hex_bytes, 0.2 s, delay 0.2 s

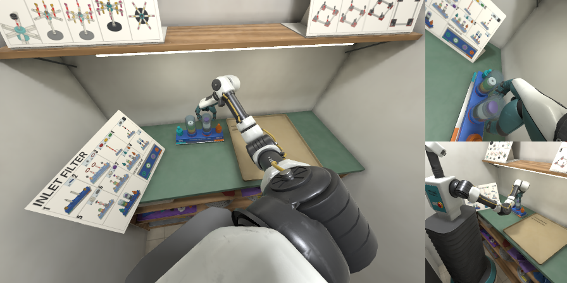R -29 514 582, 0 100 0, -98 0 20, 56, tips 15 11 124, 24 82 125, 6 82 125, -10 40 66, -21 39 60. Base. Head -38 50. Camera 669, 1 78 63, 100 -1 0

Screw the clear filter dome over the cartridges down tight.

8008008008008008009E98068837F48037CA8017FE7CA7FA8017FF7E07FF7FF7E5800800800800800
